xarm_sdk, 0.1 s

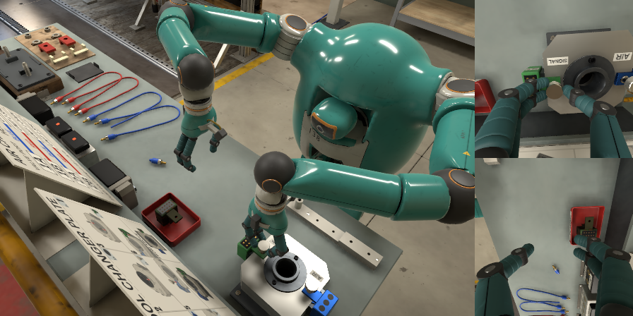R 463 -190 183, -1 1 -100, 100 -5 -1, 62, tips 0 -40 145, 12 39 146, -12 39 146. L 523 53 115, 0 2 -100, 17 99 2, 21, tips 0 22 146, 12 -15 147, -12 -17 147. Base. Camera 890 249 803, -55 -43 -72, -64 77 4
right.set_servo_cartesian([462.8, -190.1, 182.8, -179.7, -0.4, 86.9])
right.set_gripper_position(418)
right.move_thumb(0.0, -40.1, 145.0)
right.move_index(11.5, 39.1, 146.3)
right.move_middle(-11.5, 39.1, 146.4)
left.set_servo_cartesian([523.2, 53.3, 115.3, 179.0, 0.0, 170.3])
left.set_gripper_position(139)
left.move_thumb(0.0, 21.8, 145.7)
left.move_index(11.5, -15.2, 147.1)
left.move_middle(-11.5, -16.7, 147.2)
base.move(0.0, 0.0, 0.0)

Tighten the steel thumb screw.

right.set_servo_cartesian([463.1, -190.1, 182.8, -179.7, -0.4, 86.9])
right.set_gripper_position(421)
right.move_thumb(0.0, -41.2, 145.0)
right.move_index(11.5, 39.4, 146.3)
right.move_middle(-11.5, 39.4, 146.4)
left.set_servo_cartesian([523.3, 54.3, 115.3, 179.0, 0.0, 168.3])
left.set_gripper_position(27)
left.move_thumb(0.0, 11.8, 142.2)
left.move_index(11.5, -9.3, 144.2)
left.move_middle(-11.5, -8.2, 144.2)
base.move(0.1, 0.1, 0.0)
